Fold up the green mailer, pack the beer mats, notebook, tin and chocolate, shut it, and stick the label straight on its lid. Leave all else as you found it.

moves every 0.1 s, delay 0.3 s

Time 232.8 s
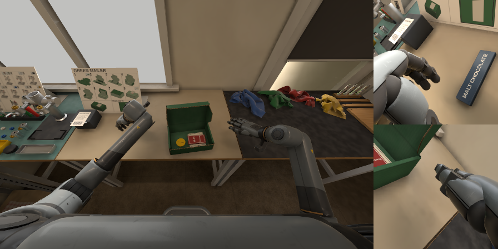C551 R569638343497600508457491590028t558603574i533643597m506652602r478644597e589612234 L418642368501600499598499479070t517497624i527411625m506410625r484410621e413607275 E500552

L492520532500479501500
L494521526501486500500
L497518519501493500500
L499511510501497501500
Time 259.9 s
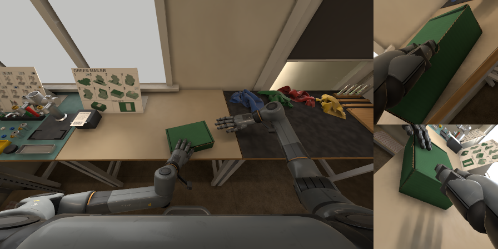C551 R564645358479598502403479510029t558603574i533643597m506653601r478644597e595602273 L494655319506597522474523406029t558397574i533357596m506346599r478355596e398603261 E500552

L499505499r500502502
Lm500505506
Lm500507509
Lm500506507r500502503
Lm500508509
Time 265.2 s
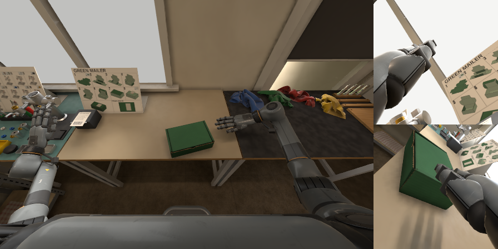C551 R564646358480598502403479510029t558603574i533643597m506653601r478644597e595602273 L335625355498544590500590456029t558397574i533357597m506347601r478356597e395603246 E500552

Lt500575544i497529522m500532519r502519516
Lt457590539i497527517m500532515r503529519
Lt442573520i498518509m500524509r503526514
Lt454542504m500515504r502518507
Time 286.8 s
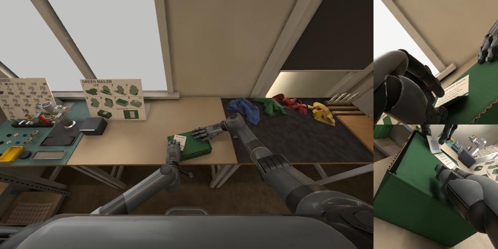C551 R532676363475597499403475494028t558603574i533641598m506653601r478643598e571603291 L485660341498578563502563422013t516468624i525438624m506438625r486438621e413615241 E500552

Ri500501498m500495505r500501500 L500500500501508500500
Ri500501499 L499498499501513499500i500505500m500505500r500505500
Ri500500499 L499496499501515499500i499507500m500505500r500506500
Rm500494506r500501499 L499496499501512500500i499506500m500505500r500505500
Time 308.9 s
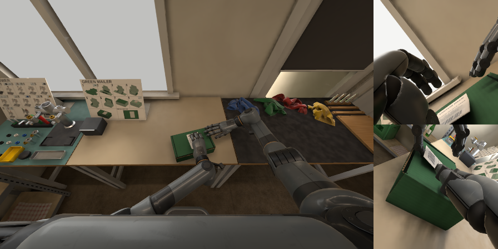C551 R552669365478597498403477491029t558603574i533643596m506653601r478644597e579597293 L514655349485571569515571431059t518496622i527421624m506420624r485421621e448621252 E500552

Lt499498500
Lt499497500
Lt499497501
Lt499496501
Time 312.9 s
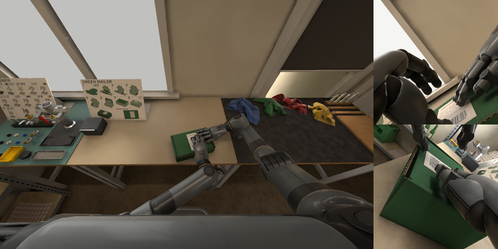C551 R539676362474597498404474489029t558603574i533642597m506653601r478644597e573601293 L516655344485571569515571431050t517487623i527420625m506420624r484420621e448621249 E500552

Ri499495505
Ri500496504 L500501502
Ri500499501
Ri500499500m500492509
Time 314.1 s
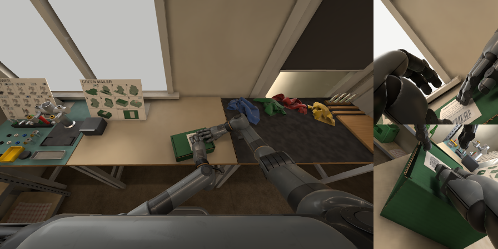C551 R538676362474597498404474489029t558603574i533642597m506654601r478644597e573601292 L511653344486571569513571430050t517487623i527420625m506420624r484420621e440622247 E500552

Rm500491509 L471504504498505499500e470493496
Ri500499502 L480506504498503500500
Rm500490510 L488507504498502500500
Rr500499500 L495508502
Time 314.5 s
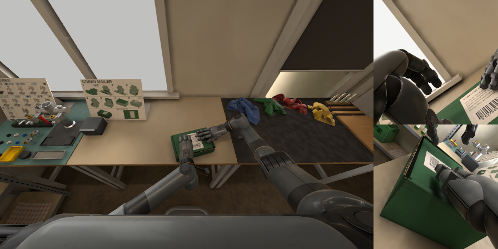C551 R539676362474597498404474489028t558603574i533641597m506653601r478644597e574601292 L496654344493573568507568427050t517487623i527420625m506420624r484420621e424619244 E500552

Ri500500501 L499507501
Rr500499501 L501507501
Ri500501500r500498502 L500506501
L500505502
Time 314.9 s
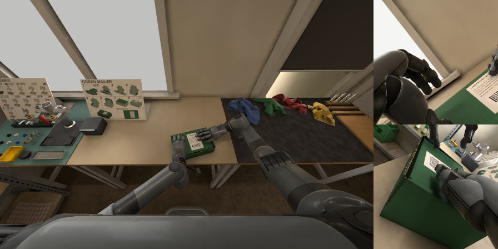C551 R539676362474597498404474489029t558603574i533642597m506653601r478644597e574601292 L492657345495574567506567426049t517486623i527420625m506420624r484420621e421618244 E500552

Lt501504501
Ri500499500r500498502 Lt501505501
Ri500500499r500498503 Lt501506501
R502506499 Lt501507501
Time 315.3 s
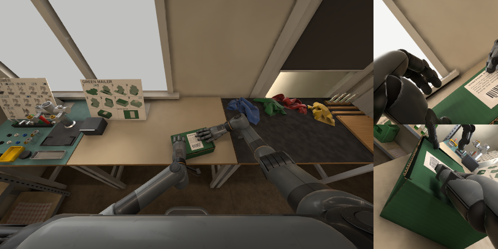C551 R539676362474597498404474489028t558603574i533642598m506653601r478643597e574601293 L492657345495575566506567426046t516483623i527420625m506420624r484420621e421619245 E500552

R504506495i500501498r500499502 Lt501508501
R505506491r500500501 Lt501508501
R506506488i500502497r501500500 Lt501508501
R505506487r500499501 Lt501509501
R505506486i500502496r500498502e505510483
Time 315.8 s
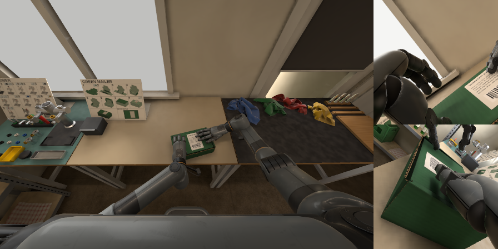C551 R540676360475597498404475490028t558603574i533642598m506652602r478644598e576603290 L492657345495575566506567426047t517484623i527420625m506420624r484420621e421619244 E500552

R505506486i500502496r500500499 Lt501510500
R505506487i500502496 Lt501510500
R505506489i500502495m500492508 Lt501511500
R503506493i500503494r500501499 L500506502
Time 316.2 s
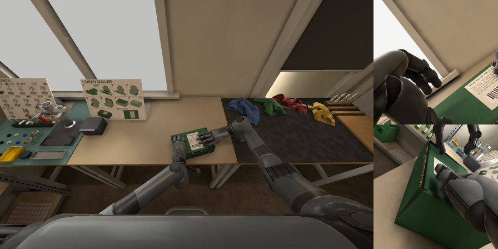C551 R541676355475597498404475490028t558603574i533642598m506652602r478643598e578607283 L492657345495575566506567426047t516484624i527420625m506420624r484420621e421618244 E500552

Ri500503495 Lt502512500
Ri500500501
R501505499i500498504
R502505496m500492508 Lt502513500
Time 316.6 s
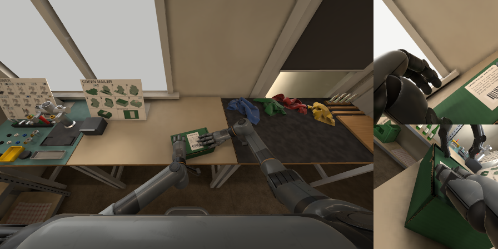C551 R542676352475597498404475490029t558603574i534644593m506652602r478644597e579608280 L492657345495575566506567426048t516484624i527420625m506420624r484420621e421619244 E500552

R505505490
R506505486 Lt502513500
R504505484 Lt502513500
R500505486 Lt502514500
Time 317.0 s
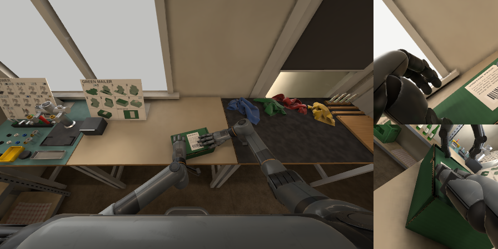C551 R542676351475597498404475490028t558603574i533643597m506652602r478644597e580609278 L492657345495575566506567426048t517485623i527420625m506420624r484420621e421618244 E500552

R493505489m500493508
R488505492
R485505494 Lt502515500
R485505498m500494507
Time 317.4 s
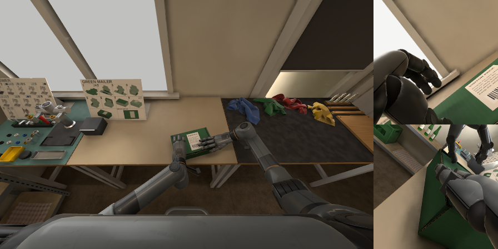C551 R542676345475597498404475490028t558603574i533642597m506652602r478644597e582611272 L492657345495574567506567426048t517485623i527420625m506420624r484420621e421618245 E500552

R486505503
R488504509
R491504515 Lt501515500
R493504519m500493507
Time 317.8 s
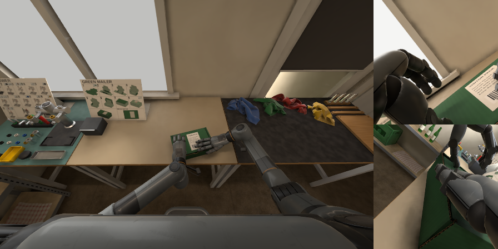C551 R536676344475597498404475489029t558603574i533642597m506653602r478644597e580612272 L492657346495574567506567426049t517485624i527420625m506420624r484420621e421618245 E500552

R495504520m500494506 Lt501516499
R495504520m500493506
R495504519m500494505
R495504519i500500499m500493506 Lt501516500
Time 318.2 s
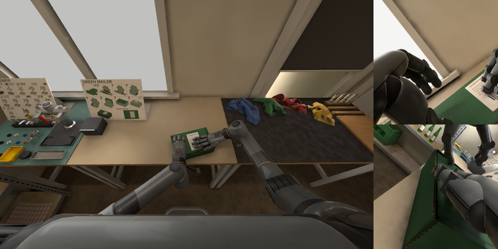C551 R532676351475597498404475488029t558603574i533643597m506653601r478644597e577609279 L492657346495574567506567426049t517486624i527420625m506420624r484420621e421619245 E500552

R495504520m500492507
R496504520m500492508 Lt501515500
R500505519r500500501
R505505516m500492508
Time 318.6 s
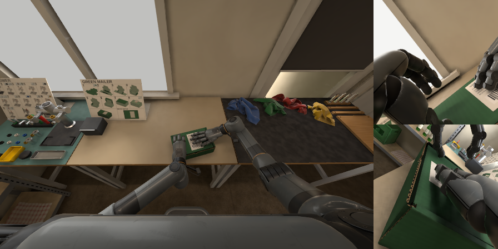C551 R530676358475597498404475488028t558603574i533643596m506653601r478644596e572605288 L492657346495574567506567426049t517486623i527420625m506420624r484420621e421619245 E500552

R510505512i500500501m500491509r500499501 Lt501514499
R514505508i500499501m500491510r500500499
R517505506i500500501r500499500
R518505506m500492509r500499501 Lt500513500
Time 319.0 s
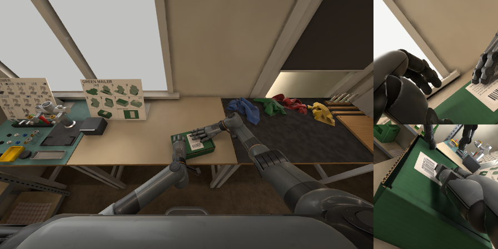C551 R531676364475597498404475488029t558603574i533643595m506653600r478645597e569600296 L492657346495574567506567426049t518486623i527420625m506420624r484420621e421619245 E500552

R517505506i500499501 Lt500512500
R515502505i500501499m500491510
R511495503i500501499 Lt500511500
R507488501i500499501
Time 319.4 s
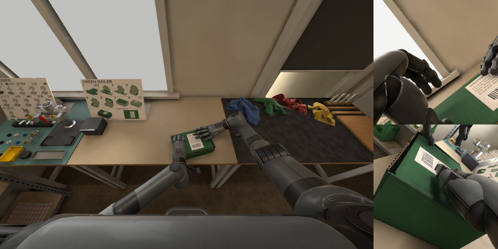C551 R537676366475597498404475488029t558603574i533644596m506654600r478645596e569596299 L492657346495574567506567426049t518486623i527420625m506420624r484420621e421619245 E500552

R505485500i500499500 Lt500510500
R503487500i500499500m500499501
R501493500i500499500m500505494 Lt501509500
Ri500500501m500507493
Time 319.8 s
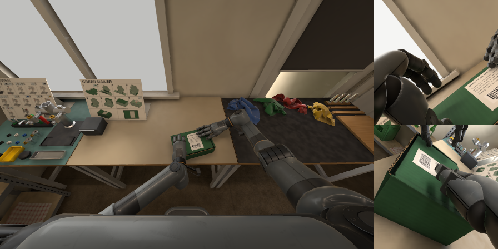C551 R541671366477597498403477489025t558603574i533643596m506645609r478644597e574598296 L492657345495575566506567426049t517485622i527420625m506420624r484420621e421618244 E500552

Rm500506494
Lt501508500
Lt501508501
R500501501
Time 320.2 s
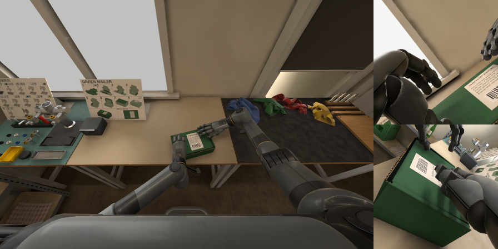C551 R541669366478597498403478489029t558603574i533643596m506653602r478644597e575599294 L492657345495575566506567426049t517485622i527420625m506420624r484420621e421618244 E500552

R500501502 Lt502507501
hold
hold
R500502501
hold
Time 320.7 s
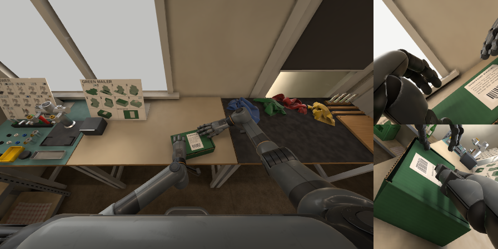C551 R541669366478597498403478489029t558603574i533643597m506653602r478644597e575598295 L492657345495575566506567426048t517484622i527420625m506420624r484420621e421618244 E500552

R501500501 L500503501t501508501
R507495500 L500495501
R515490499 L500484501t501509501
R518486498 L500476501t500504501
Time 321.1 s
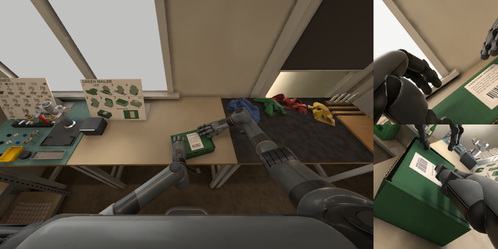C551 R541670366478597498403478489029t558603574i533643597m506653602r478644597e575598295 L492657345495575566506567426048t517484622i527420625m506420624r484420621e421618244 E500552

R518485498 L500475499t499497500
R511491498 L500484499t499495500
Lt499495500
hold
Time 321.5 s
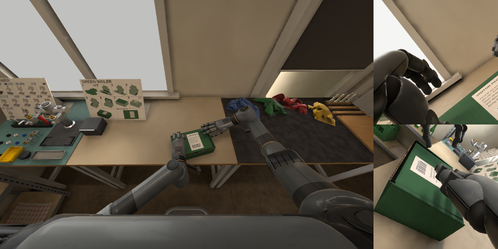C551 R549664366478597498403478489029t558603574i533643597m506653602r478644597e580598292 L492647345495575566506567426054t518490623i527420625m506420624r484420621e419618243 E500552

hold
R500500500
hold
L501499499
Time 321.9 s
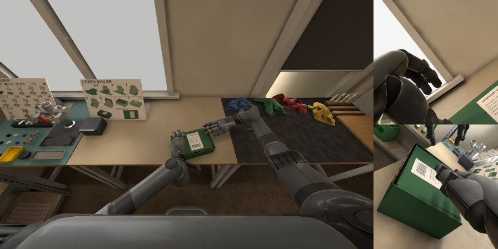C551 R549664365478597498403477489029t558603574i533643597m506653602r478644597e581598292 L492647345495575566506567426050t517487624i527420625m506420624r484420621e419618243 E500552

R500499499
L500500499
R500500499
hold
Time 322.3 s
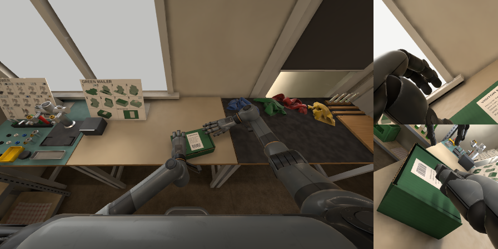C551 R549663365478597498403477489029t558603574i533643597m506653602r478644597e581598292 L492647345495574567506567426050t517487624i527420625m506420624r484420621e420618243 E500552

hold
R520492496e508501494 L486490486t500505500i501495500m500494500r500495500
R540484491e518499489 L471480472t500511500i501489500m500489500r499489500
R547480488 L466477465t500516500i501485500m500484500r499484500
R544481489 L468478466t500517499i502483500m500483500r499485499
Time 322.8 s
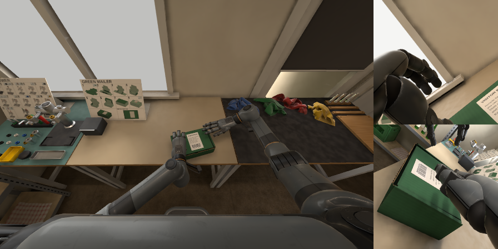C551 R550663365478597497403477489029t558603574i533643597m506653602r478644597e582598290 L491646344495574567506567426050t517487624i527420625m506420624r484420621e417617241 E500552

R532487493 L477484476t500517498i501485499m500483500r498483500
R519493497 L486491488t500511498m500489500r499489500
R513496498 L490495493i500496499
R512496498 L491495492
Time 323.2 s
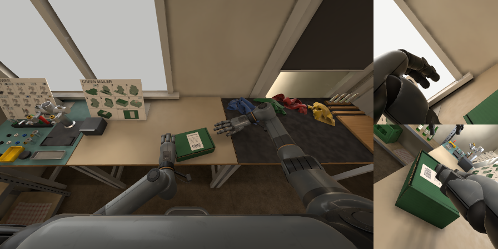C551 R569655361477597498403477489029t558603574i533643597m506653602r478644597e591596287 L477637330495575567506567426087t517505623i528401625m506401625r483402621e403608230 E500552

R512495497 L491494490
R513494496 L496493489500501499500e509497469
R513495497 L495493490e544500429
R509497498 L491496493500499501500e548497433
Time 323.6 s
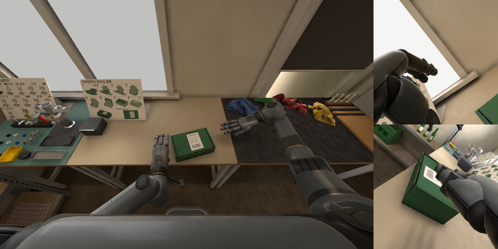C551 R575653359477597497403477489029t558603574i533643597m506653602r478644597e594595285 L473634325495575566506567426096t517513622i529394624m506393625r482394621e399604225 E500552

L492499496e525496469
R501500500
hold
hold
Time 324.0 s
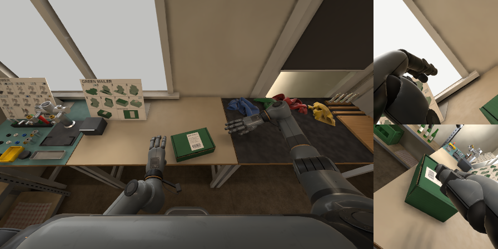C551 R579651359477597498403477489029t558603574i533643597m506653602r478644597e594594286 L470632323495575566505567426096t517513622i529394624m506393625r482393621e412604204 E500552

hold
hold
hold
hold
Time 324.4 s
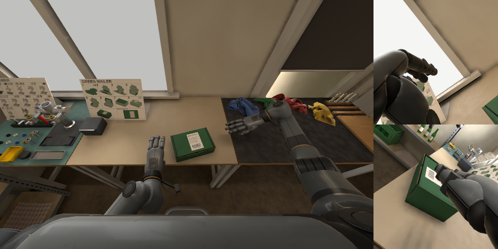C551 R580651358477597497403477489029t558603574i533643597m506653602r478644597e596594285 L470632322495575566506567426096t517513622i529394624m506393625r482393621e414604203 E500552

hold
R499500500
hold
hold
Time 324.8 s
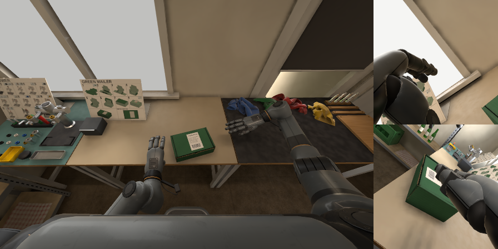C551 R580651358477597497403477489029t558603574i533643597m506653602r478644597e595594285 L470632322495575566506567426096t517513622i529394624m506393625r482393621e413604203 E500552

hold
hold
hold
hold
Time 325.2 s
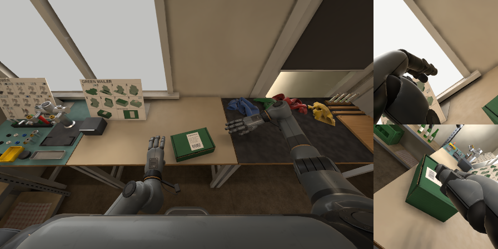C551 R579651358477597497403477489029t558603574i533643597m506653602r478644597e595594285 L470632322495575567506567426096t517513622i529394624m506393625r482393621e413604203 E500552

hold
hold
hold
hold
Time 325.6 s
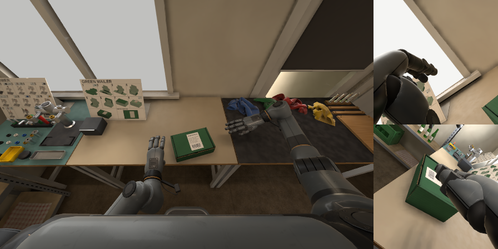C551 R579651358477597497403477489029t558603574i533643597m506653602r478644597e595594285 L470632322495575566506567426096t517513622i529394624m506393625r482393621e413604203 E500552

hold
hold
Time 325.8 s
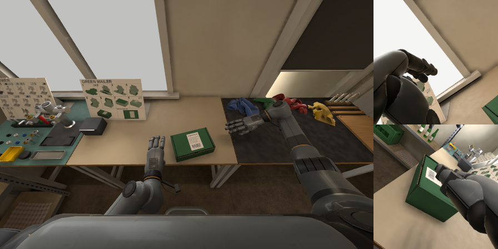C551 R579651358477597497403477489029t558603574i533643597m506653602r478644597e595594285 L470632322495575566506567426096t517513622i529394624m506393625r482393621e413604203 E500552

hold
hold
hold
hold
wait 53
done
